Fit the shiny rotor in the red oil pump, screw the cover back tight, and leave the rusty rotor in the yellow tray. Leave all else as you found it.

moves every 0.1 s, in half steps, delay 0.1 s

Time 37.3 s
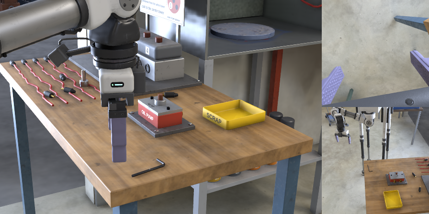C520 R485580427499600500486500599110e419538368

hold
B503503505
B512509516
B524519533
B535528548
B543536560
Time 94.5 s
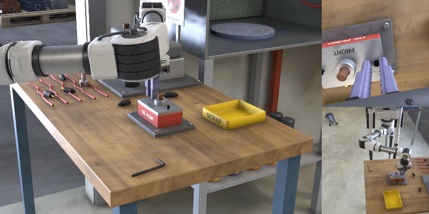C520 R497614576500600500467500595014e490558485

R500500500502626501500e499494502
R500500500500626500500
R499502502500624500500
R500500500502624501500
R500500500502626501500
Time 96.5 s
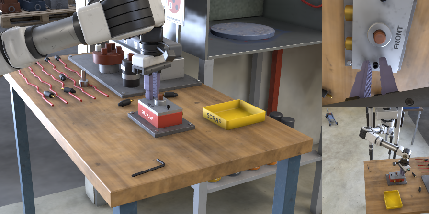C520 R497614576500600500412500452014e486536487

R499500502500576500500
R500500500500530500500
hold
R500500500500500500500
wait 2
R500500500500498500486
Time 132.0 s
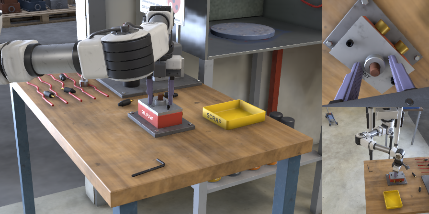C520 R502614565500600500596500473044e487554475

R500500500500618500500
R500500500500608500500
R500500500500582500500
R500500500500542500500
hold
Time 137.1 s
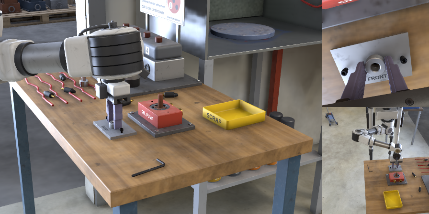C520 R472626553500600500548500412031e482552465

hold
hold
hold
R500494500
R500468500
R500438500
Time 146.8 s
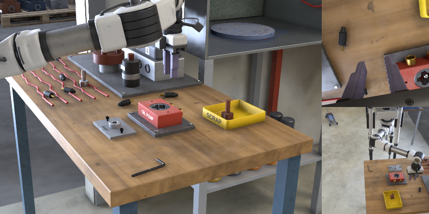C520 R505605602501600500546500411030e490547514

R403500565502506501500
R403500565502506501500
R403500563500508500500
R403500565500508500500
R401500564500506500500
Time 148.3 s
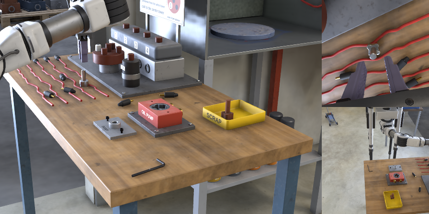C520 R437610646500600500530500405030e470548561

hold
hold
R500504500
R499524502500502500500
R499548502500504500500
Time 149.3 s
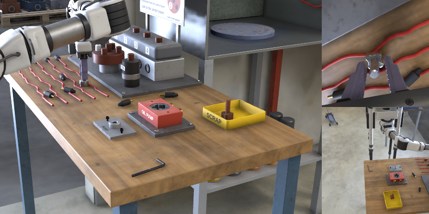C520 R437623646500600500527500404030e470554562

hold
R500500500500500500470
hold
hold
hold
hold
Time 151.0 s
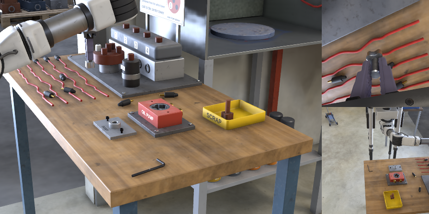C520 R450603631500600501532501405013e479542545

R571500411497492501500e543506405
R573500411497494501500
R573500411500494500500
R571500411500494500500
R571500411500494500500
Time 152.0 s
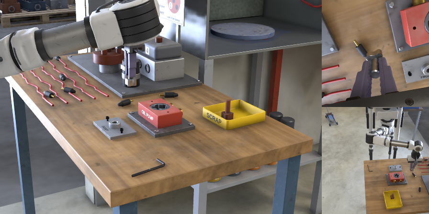C520 R486603585500600500543500410013e489544494

R570500413500494500500
R569500414498494499500e487516423
R562504422498494499500
R542522448500494500500
R519536476500496500500
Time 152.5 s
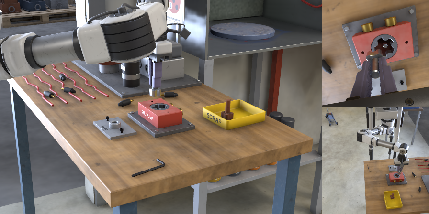C520 R501604566500600500547500412013e486548476

R504528495
R502510501
R500500500
hold
hold
R499504502
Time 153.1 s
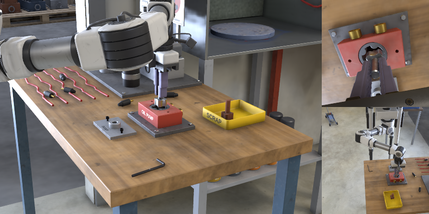C520 R503608565500600500549500413013e486550475

R499508502
R499510502500502500500
R500510500
R500510500
R500510500
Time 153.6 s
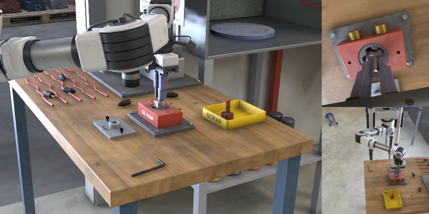C520 R503611565500600500548500412013e487551475

R500508500
R500508500
R501510498
R501510498
R501510498
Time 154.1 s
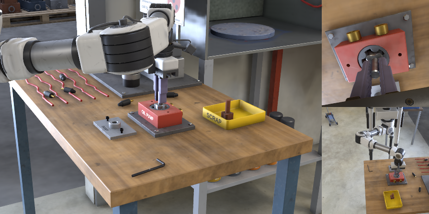C520 R503613565500600500548501412013e487552475

R500510500
R500510500
R500510500
hold
hold
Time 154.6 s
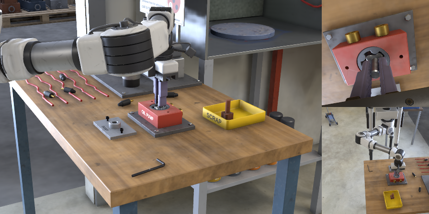C520 R502615565500600500548500412013e487553476

R500500500
hold
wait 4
R501502498500500500531
hold
hold
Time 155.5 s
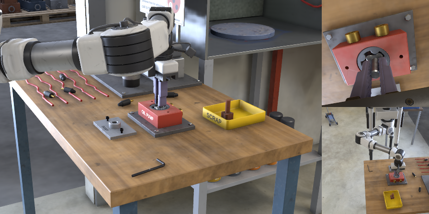C520 R503615565500600500548500412014e487553475

hold
R500500500
hold
hold
hold
R500484500
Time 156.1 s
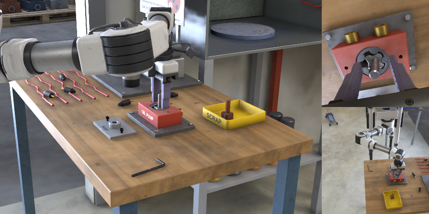C520 R503615565500600500548500412044e487553475

R500458500
R489438495
R472434490
R446452479
R418476469
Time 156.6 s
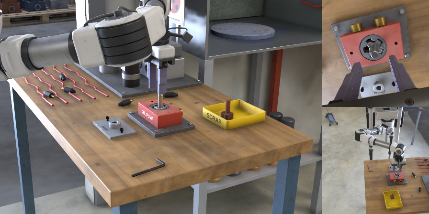C520 R497602563500600500548500412044e485546473

R401496462
R395502460
R408516465
R430538475498500499500
R459556485e503526488
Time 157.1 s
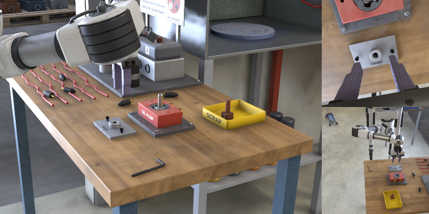C520 R473606554501600500548499412044e480544464

R481560494e508532497
R496546500
R500522500
hold
R500500500
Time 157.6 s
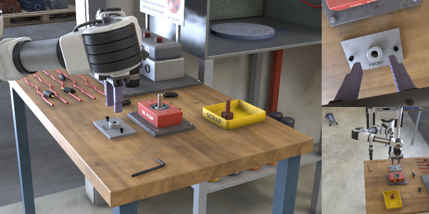C520 R472614553501600500548499412044e481549463

hold
R500510500
R500526500500498500500
R500538500
R500546500502498501500
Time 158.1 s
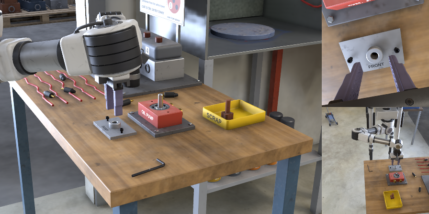C520 R472619553501600500549499413044e482551464

R500544500
R501540498500498500500
R500528500
R500514500
hold
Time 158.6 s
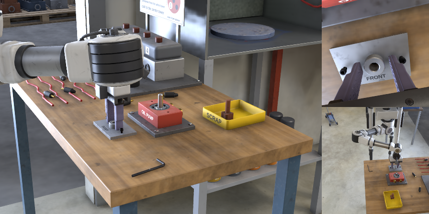C520 R472627553500600500550500413044e483555464

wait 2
R500500500500500500460
R500500500500500500460
R500500500500500500460
R500500500500500500462
hold
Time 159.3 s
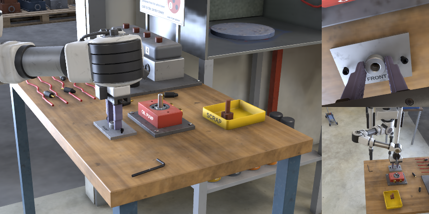C520 R472627553500600500550500413031e483555464

hold
R500486500
R500460500500502500500
R498432499500506500500
R498410499500508500500
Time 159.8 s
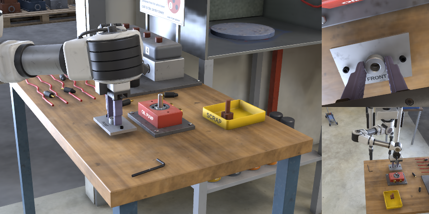C520 R472619553500600500548500412031e482551463

R502402501500508500500
R509404504500508500500
R530426511500508500500
R558456523500508500500e508492521
R582482531500510500500
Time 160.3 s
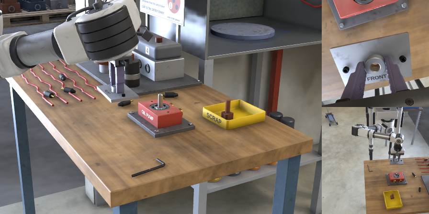C520 R480599556500600500541500409031e480542465

R595496538500510500500
R595498536500510500500
R593500536500508500500
R575510528501508498500
R543528516501506498500
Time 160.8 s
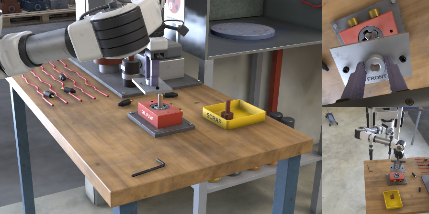C520 R501600564500600500533500406031e485544475

R515530506501504498500
R504516502
hold
hold
R500500500
R500504500
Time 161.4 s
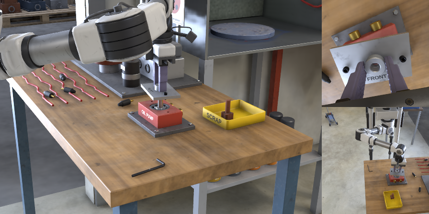C520 R502604565500600500532500405031e486546476

R500508500
R500510500
R500510500
R498510499
R498510499
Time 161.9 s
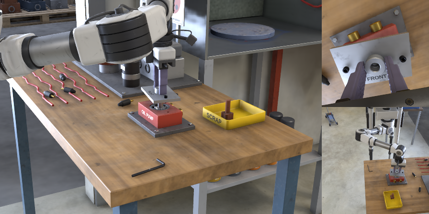C520 R502606565500600500532500405031e486547476

R500510500
R500510500
R500510500
R500508500
R500508500
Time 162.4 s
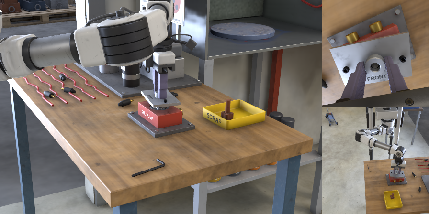C520 R502609565500600500532500405031e486548476

R500510500
R500510500
R500510500
R500510500
R500510500
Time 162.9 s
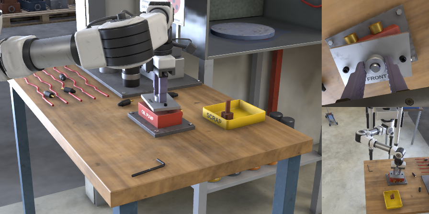C520 R502612565500600500532500405031e486549476

R500508500
R500508500
R500510500
R500510500
hold
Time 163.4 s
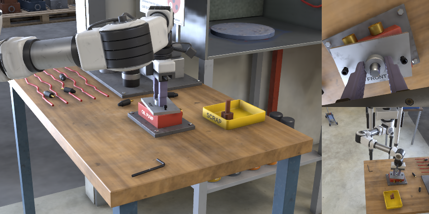C520 R502614565500600500532500405031e487550476

hold
R500500500
hold
hold
hold
R500500500500500500512
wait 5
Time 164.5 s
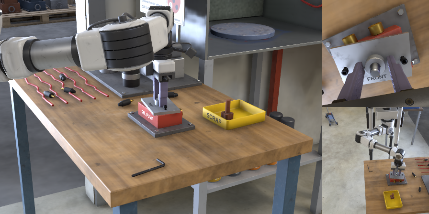C520 R502614565500600500532500405043e487550476

R500500500500486500500
R500496500500450500500
R500496500500416500500
R500496500500392500500
R500498500498384499500
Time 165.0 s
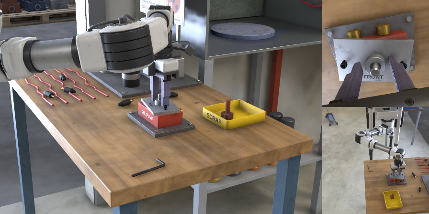C520 R502614565500600500567500426043e487552475

R500500500498382499500
R500500500498386499500
R500500500500390500500
R502500496500408500500
R504500486500448500500
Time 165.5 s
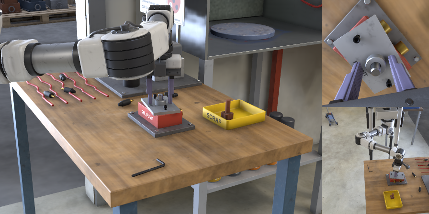C520 R502614565500600500599500517043e487556475

R508500477500482500500
R510500472
R511500470500492500500
R510500472500472500500
R509500473498452499500
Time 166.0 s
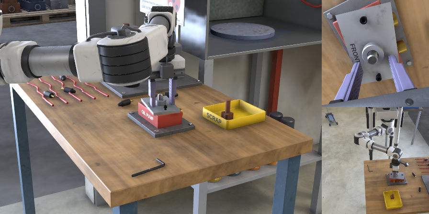C520 R505614559500600500594500535043e485556469

R508500477498442499500
R505500483500450500500
R503500493500470500500
hold
R500500500
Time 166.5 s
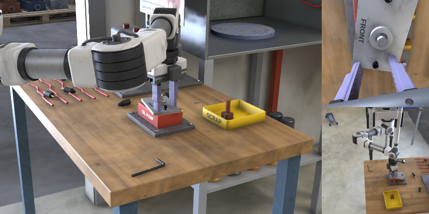C520 R506614555500600500574500567043e484557466

hold
R500500500500502500460
R500500500500500500460e501508498
R500500500500500500460
hold
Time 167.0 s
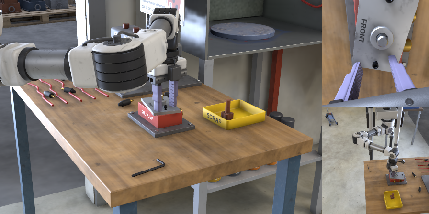C520 R506614554500600500574500567043e484558466

hold
R500500500500500500467
hold
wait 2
R500498500
R502496501
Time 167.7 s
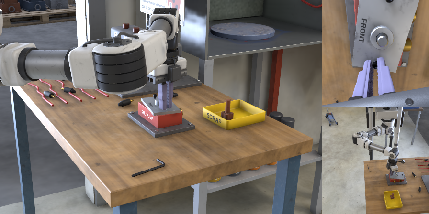C520 R506614554500600500574500567009e484558466

R504496502
R506496501
R508498501
R508500501
R506500501
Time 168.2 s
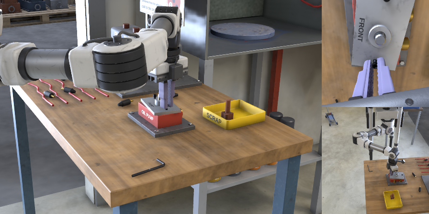C520 R507613555500600500574500567009e484558467

R504502500
R502504501
R500506500
R500506500
R500506500
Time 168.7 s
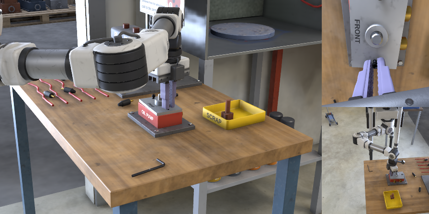C520 R508614555500600500574500567009e485558467

hold
hold
R500504500499502502500
R500504500499506502500
R502504501500512500500
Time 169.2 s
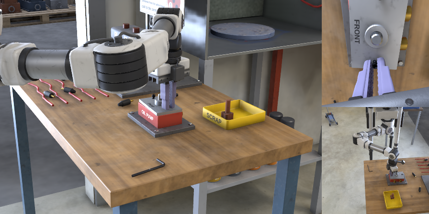C520 R508614555500600500576500565009e485558467

R502504501500524500500
R502504501500550500500
R500504500500576500500
R501502498500598500500
R501502498500612500500
